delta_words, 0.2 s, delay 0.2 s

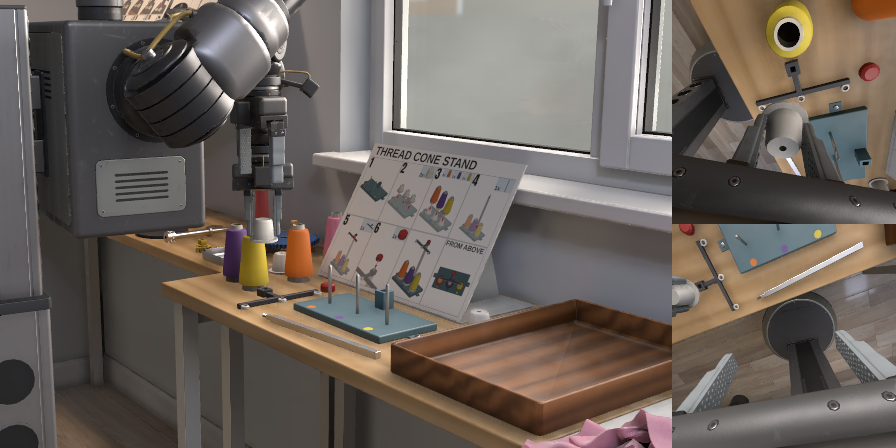R -122 212 1525, 0 100 0, 49 0 -87, 110. L -132 348 1720, 2 98 -21, 99 0 12, 38. Base. Camera 482, 0 19 98, 100 -1 0

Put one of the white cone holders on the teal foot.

R right 0 L right 89 down 1 near 50 tipaway 0 close 38 B500500500
